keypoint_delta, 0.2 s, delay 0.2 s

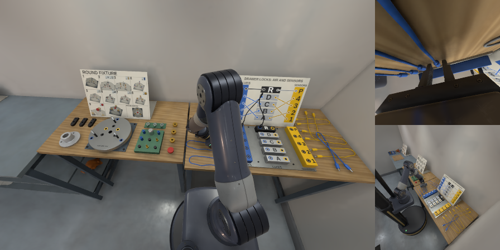R 208 645 379, 78 61 -13, 16 0 99, 26. Base. Camera 662, 0 78 63, 100 0 0

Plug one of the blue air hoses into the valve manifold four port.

R499500500505499524497499477 B500500500
